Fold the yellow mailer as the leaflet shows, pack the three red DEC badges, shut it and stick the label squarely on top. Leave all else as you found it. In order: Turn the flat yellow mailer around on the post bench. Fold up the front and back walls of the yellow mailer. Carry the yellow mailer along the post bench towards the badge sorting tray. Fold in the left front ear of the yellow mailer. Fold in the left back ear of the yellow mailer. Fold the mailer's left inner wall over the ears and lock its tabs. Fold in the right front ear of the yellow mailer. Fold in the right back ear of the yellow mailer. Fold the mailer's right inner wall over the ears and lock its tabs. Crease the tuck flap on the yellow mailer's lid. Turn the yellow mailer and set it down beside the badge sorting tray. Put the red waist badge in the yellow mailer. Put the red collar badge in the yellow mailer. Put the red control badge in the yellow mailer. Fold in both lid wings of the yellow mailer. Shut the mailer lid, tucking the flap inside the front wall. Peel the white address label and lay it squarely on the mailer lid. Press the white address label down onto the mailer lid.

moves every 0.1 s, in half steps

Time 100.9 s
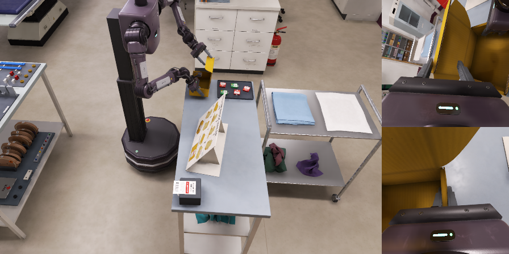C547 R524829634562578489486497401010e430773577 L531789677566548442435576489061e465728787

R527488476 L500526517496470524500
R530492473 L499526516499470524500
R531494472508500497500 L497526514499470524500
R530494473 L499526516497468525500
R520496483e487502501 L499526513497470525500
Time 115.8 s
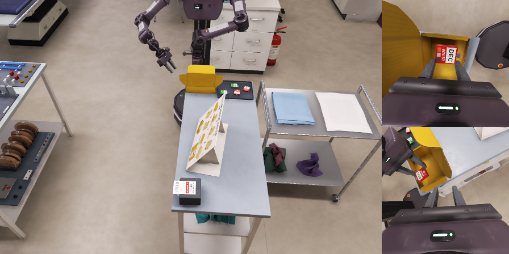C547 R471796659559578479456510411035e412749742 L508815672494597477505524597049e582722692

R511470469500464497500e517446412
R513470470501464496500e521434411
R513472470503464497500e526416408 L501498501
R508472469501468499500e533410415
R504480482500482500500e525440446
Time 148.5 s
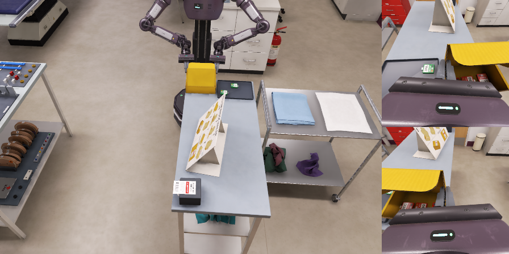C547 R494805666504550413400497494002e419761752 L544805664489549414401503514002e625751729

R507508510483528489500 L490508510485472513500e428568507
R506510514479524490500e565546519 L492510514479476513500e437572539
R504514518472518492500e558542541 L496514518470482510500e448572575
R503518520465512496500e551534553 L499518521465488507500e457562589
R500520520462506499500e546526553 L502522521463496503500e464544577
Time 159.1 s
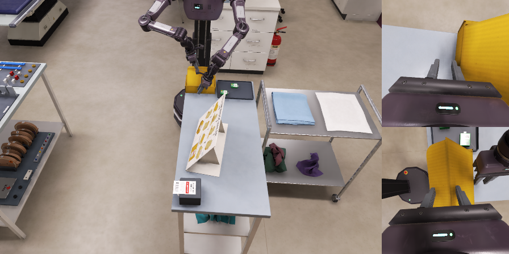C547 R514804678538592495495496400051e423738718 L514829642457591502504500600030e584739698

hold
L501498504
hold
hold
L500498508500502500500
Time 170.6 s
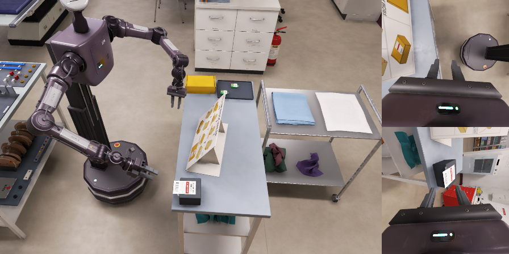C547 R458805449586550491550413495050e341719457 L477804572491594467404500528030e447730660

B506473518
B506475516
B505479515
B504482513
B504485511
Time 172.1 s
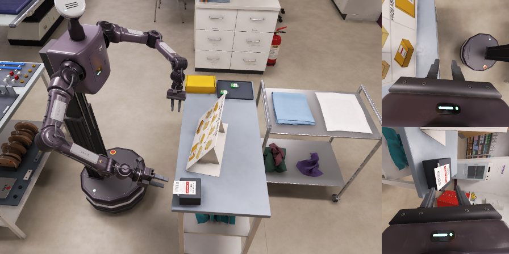C547 R471810441592540498540408499050e355726441 L477804565493594466402500519030e441730650

R520542511500502463500
R520538511500502466500
R520530511498500473500
R523518508499500484500
R527508504
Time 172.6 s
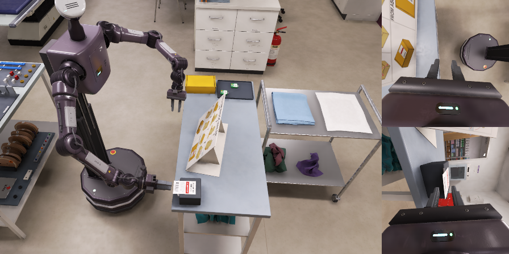C547 R477820443599515498515401500030e365748452 L477804565493594466402500519030e441730650

R531502500500502497500
R528502500
R517500503
R504496501
hold
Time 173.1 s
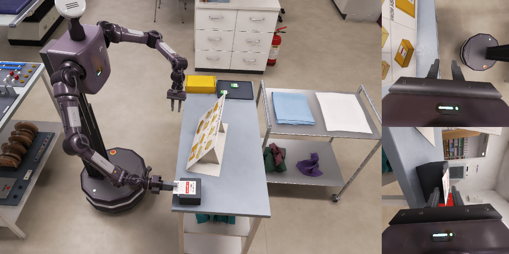C547 R483821443599514497514401500030e369751456 L478804565493594466402500519030e441730650

hold
hold
hold
R500498503500500500470 L499498501500500500470
L497498503
hold
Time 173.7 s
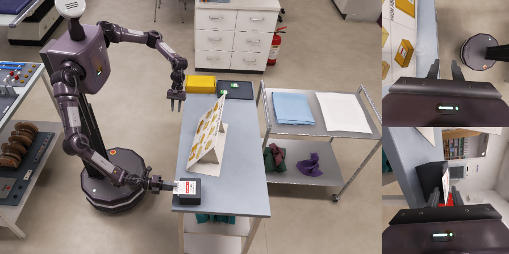C547 R483821443599514497514401499030e369751456 L477803565493594466402500519030e441730650

hold
hold
hold
hold
hold
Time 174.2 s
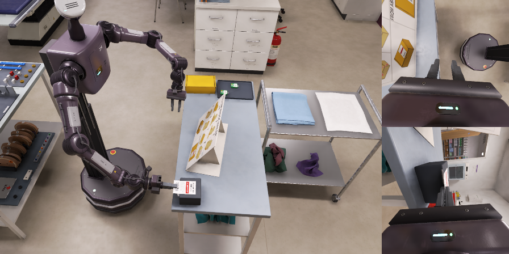C547 R483820443599513497513401499000e369751456 L477803565493594466402500519026e441730650

hold
hold
hold
hold
R497490503 L511500506500492500500
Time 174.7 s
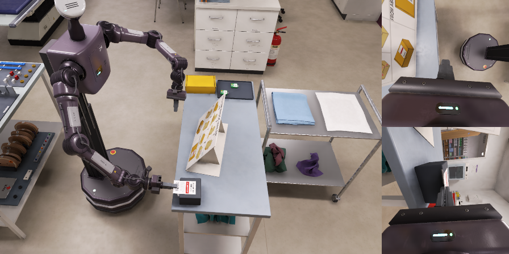C547 R483820443599513497513401499000e369751456 L477803565493594466402500519000e441730650

R497474503 L535500513500480500500
R497458503 L537498514500480500500
R496454501 L518498510500488500500
R497452503
R497454503
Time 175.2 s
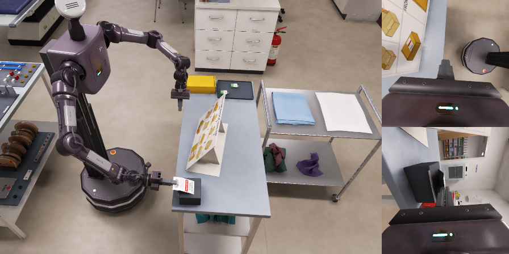C547 R483810443599514497514401499000e365744449 L484804567497594466400500507000e441730649

R499458510
R502460524 L499498501
R495468545e497480489
R478482568
R462492584
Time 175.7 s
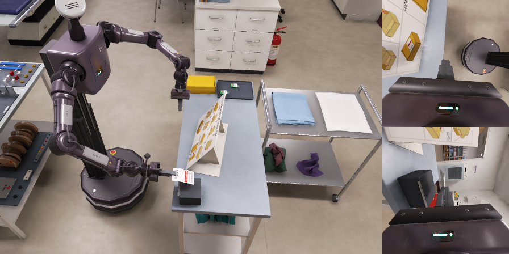C547 R482802452599514497514401499000e361737445 L484804567497594466400500507000e441730649

R452498591
R454498592500502500500
R461498594
R469500599
R479502603
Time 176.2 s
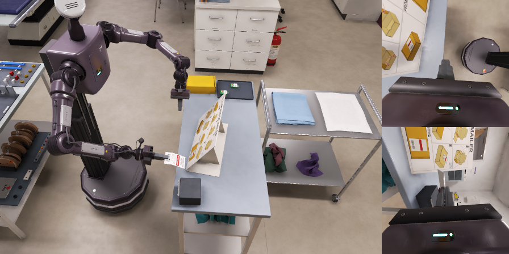C547 R471802478599514496514401499000e359741447 L484804567497594466400500507000e441730649

R485502603499502499500e524544530
R488500603
R489500605
R489502605
R489500605500502500500
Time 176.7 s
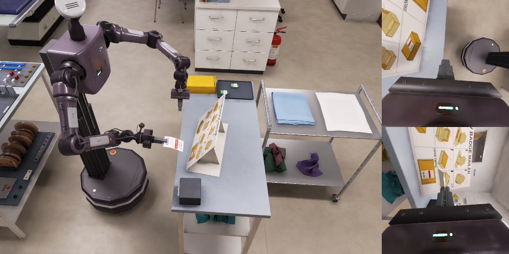C547 R468803507599514495514401500000e364755457 L484804567497594466400500507000e441730649

R488500603e526554562
R488502603e526550568
R488502603e520548573
R488502603500502500500e506552582
R488500603e484554593
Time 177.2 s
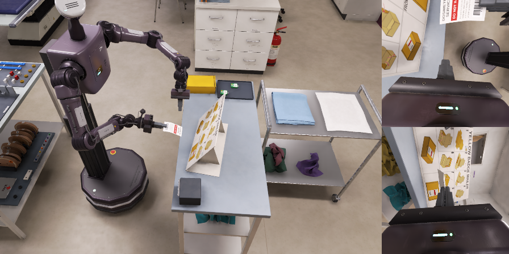C547 R466803533599514493514401499000e369769477 L484804567497594466400500507000e441730649

R489500579e475540577
R493500535e487516535
hold
hold
hold
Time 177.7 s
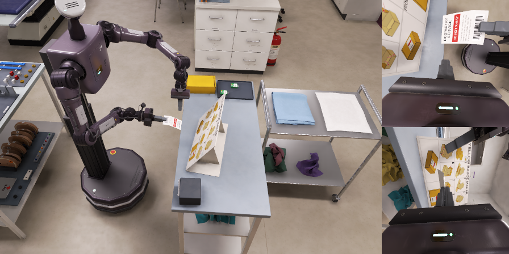C547 R464804546599514493514401499000e365774487 L484804567497594466400500507000e441730649

hold
R497498500
R497498497 L496498499
L497498497
hold
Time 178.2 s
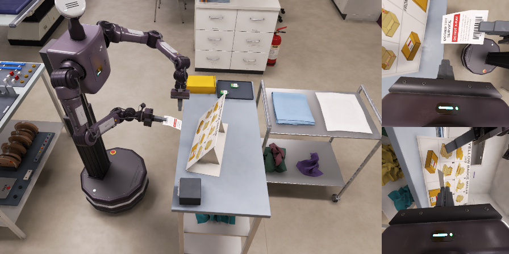C547 R464803546599514493514401499000e365774487 L484804567497594466400500507000e441730649

hold
hold
hold
B499503498
B498507495
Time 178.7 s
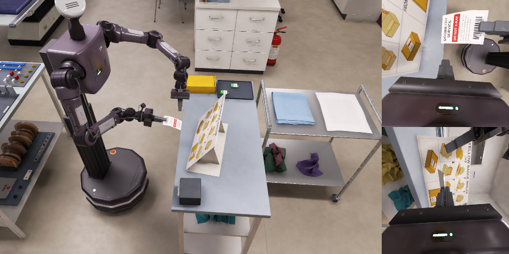C547 R464804546599514492514401499000e365774487 L484804567497594466400500508000e442730649

B498510493
B497513491
B496517489
B495520486
B494523484
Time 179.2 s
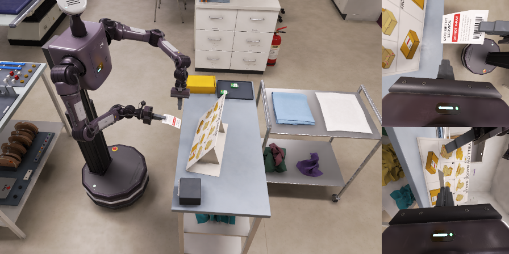C547 R463803550598514488514401499000e361774495 L483804570496594466401500512000e444730654

B493526481
B493529479
B493532478
B492535476
B491538473
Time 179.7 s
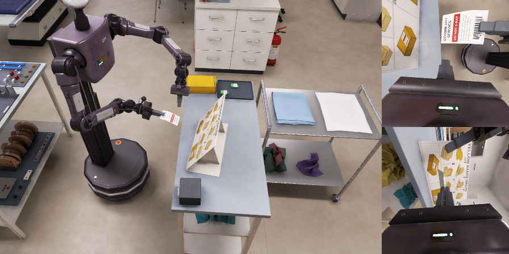C547 R460804558597514480514401497000e355774511 L482804577493594467402500520000e450730663

B491540471
B490543470
B489546468
B489548466
B489550464
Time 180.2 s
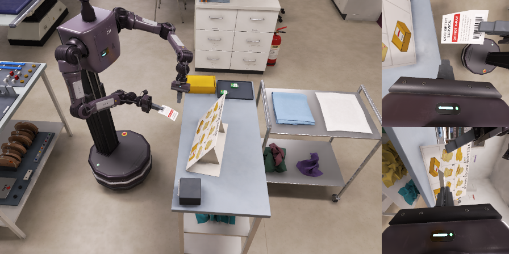C547 R457803570594514468513401496000e347774536 L482803586489594468405500533000e461730675

B488553463
B488555462
B488557460
B487558459
B486560458
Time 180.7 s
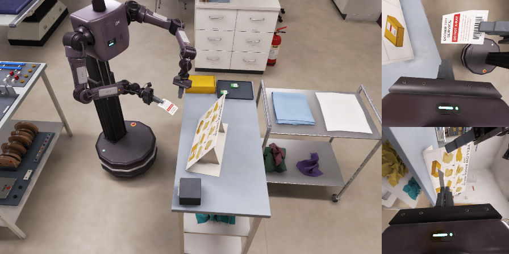C547 R457804586587514454513401494000e342774568 L483804597484594470412500547000e476730688

B486562457
B487563456
B486564455
B486565454
B486566454
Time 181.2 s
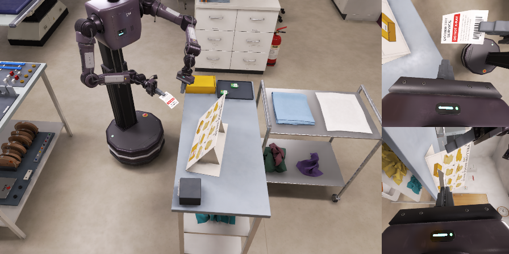C547 R458804601579514440512401492000e343774606 L486804609479594473420500560000e495730701

B486567453
B485568453
B485568453
B486568452
B486568452
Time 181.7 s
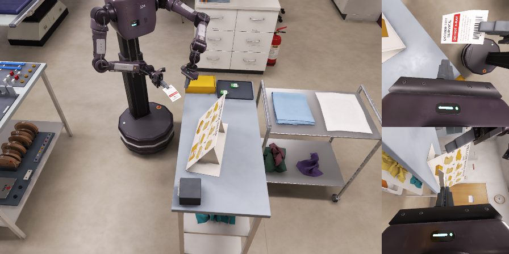C547 R464803621565514426510401490000e351774645 L493803623474594478434500575000e517730710

B485568452
B485567453
B486567453
B486567453
B486566454
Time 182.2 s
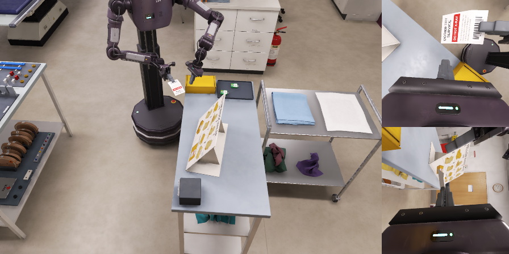C547 R472803637550514415508401488000e365774682 L501804634470594483449500586000e541730715

B486565455
B486564455
B486562456
B487561457
B487559458
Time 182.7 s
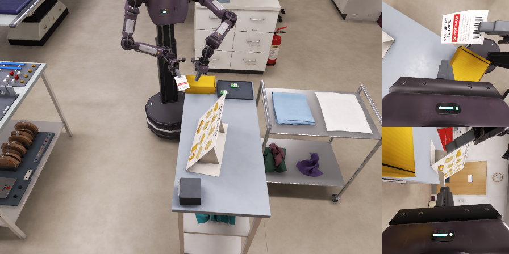C547 R483803651535514407505401487000e385774713 L510803643468594488464500593000e564730716

B487558459
B488556461
B488554463
B488552464
B489549465
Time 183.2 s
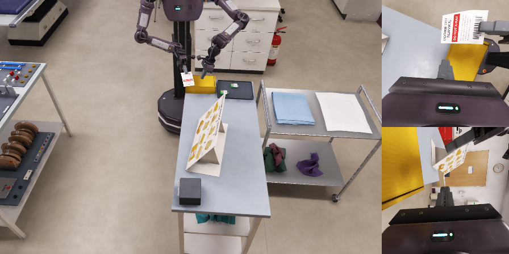C547 R494803661521514403503401486000e407774738 L520804649466594493479500598000e584730713

B489547466
B490545469
B490542470
B491539472
B491537474
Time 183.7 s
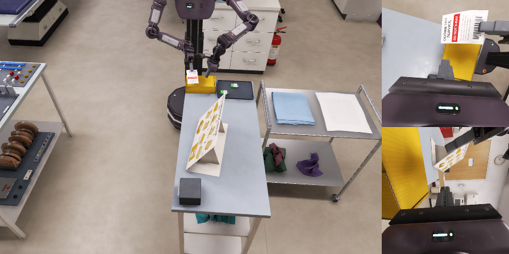C547 R503803668509514401502401486000e426774755 L527804652466594497490500600000e599730708

B492534477
B493531478
B494528480
B494525483
B494521485
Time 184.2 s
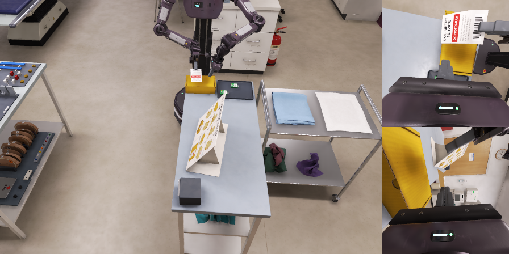C547 R510804672502514401501401486000e441774764 L533804654466594500498500600000e609730704

B495518487
B496515489
B497512492
B498509494
B499505496
